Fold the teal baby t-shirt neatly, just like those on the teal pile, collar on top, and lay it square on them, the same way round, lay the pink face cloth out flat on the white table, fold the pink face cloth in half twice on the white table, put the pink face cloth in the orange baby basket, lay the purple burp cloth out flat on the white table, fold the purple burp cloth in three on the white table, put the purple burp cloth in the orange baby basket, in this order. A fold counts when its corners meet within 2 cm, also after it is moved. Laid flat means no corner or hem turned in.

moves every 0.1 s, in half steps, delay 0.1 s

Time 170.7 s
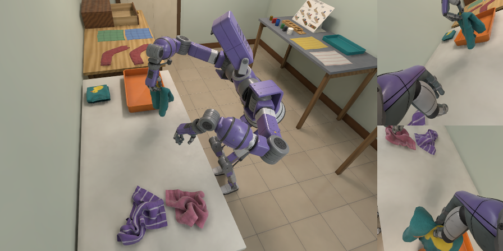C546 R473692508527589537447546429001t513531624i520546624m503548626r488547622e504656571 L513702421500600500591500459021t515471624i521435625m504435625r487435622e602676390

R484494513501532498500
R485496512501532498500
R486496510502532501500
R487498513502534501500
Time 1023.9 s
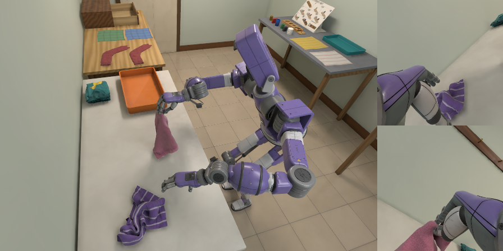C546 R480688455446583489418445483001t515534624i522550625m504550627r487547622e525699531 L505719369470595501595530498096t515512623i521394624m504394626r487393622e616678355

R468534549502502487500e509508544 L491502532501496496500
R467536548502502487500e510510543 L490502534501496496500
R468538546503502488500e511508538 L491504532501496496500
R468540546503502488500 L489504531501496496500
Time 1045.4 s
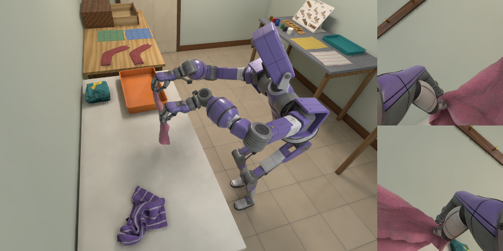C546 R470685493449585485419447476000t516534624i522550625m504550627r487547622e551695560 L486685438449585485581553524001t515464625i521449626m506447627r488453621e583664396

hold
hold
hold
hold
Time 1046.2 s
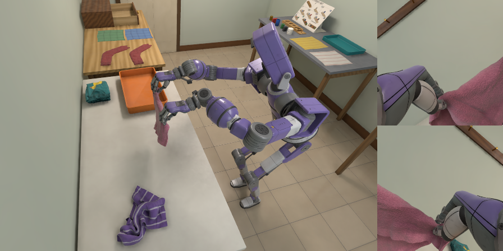C546 R470685493449585485419447476000t516534624i522550625m504550627r487547622e551695560 L486685438449585485581553524001t515464625i521449626m506447627r488453621e583664396

hold
R507500500 L507500500
R513502499501500498500 L513502499501500498500
R522504500502500494500 L522504500502500494500
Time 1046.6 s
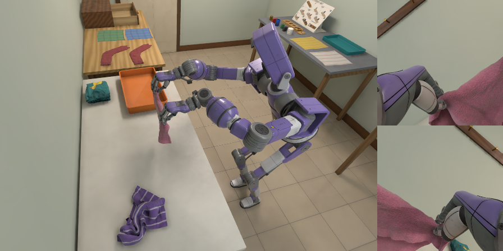C546 R470685493449585485419447476000t516534624i522550625m504550627r487547622e551695560 L486685438449585485581553524001t515464625i521449626m506447627r488453621e583664396

R529506500503500492500 L529506500503500492500
R536506500503500492500 L537506498503500492500
R540506497503500492500 L542508498501500491500
R543506497501500491500 L542508498501500491500
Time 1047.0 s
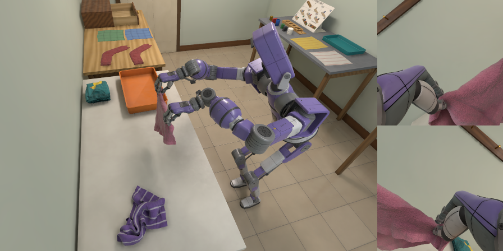C546 R476686493453587487416451476000t516534624i522550625m504550627r487547622e551696562 L492686438453587487584549525001t515464625i521449626m506447627r488453621e585664393

R544508498502500489500 L542506498501500491500e516490482
R543508499504500491500 L542506498504500491500
R542506498504498491500 L543508499504500491500
R542508498502498489500 L543508499502500489500
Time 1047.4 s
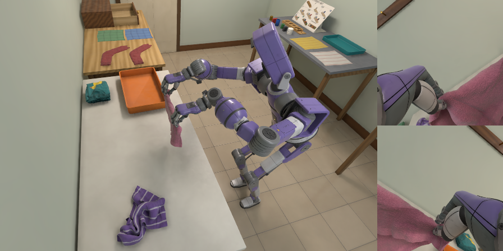C546 R486688492458590488413457475001t516534624i522550625m504549627r487547622e552696563 L501688438458590488586543525001t515465625i521449626m506447627r488453621e588663389

R542508498502500489500 L542508498502500489500
R542508498503500492500 L542506498502500489500
R543506497503500492500 L542508498503500492500
R540506497504500491500 L539506499503500492500
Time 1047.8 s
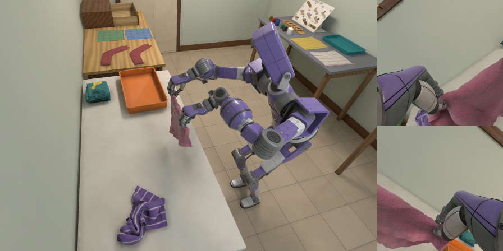C546 R495690492464593490411463474001t516534624i522549625m504549627r487547622e552696564 L510690438465593490589537526001t515465625i521449626m506447626r488453621e591663386

R533506497503500492500e499492502 L533506497503500492500e512492489
R524506499502500494500 L526504500500500493500
R517504499501500496500 L517504499501500496500
L509502501
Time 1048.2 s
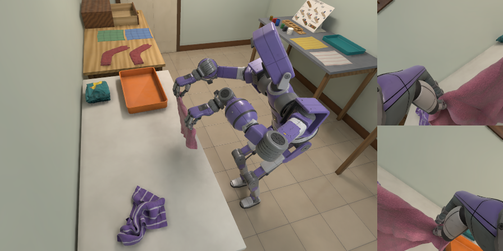C546 R502691492469595491409468473001t516534624i522549625m504549626r487547622e552695565 L518691437469595491591532526001t515465625i521449626m506447626r488453621e594662383

R503500499
hold
L500500500
hold
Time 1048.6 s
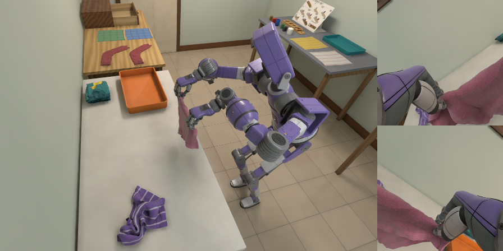C546 R503691492470595491409469473000t516534624i522549625m504549626r487547622e552695564 L519691438470595491591531527001t515465625i521449626m506447626r488453621e594662383

hold
hold
hold
hold
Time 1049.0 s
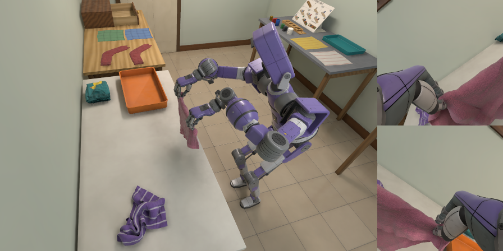C546 R503691492470595491409469473000t516534624i522549625m504549626r487547622e552695564 L519691437470595491591531527001t515465625i521449626m506447626r488453621e594662383

hold
hold
hold
hold
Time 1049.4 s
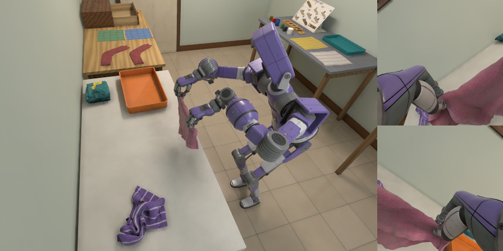C546 R503691492470595491409469473000t516534624i522549625m504549626r487547622e552695564 L519691437470595491591531527001t515465625i521449626m506447626r488453621e594662383

hold
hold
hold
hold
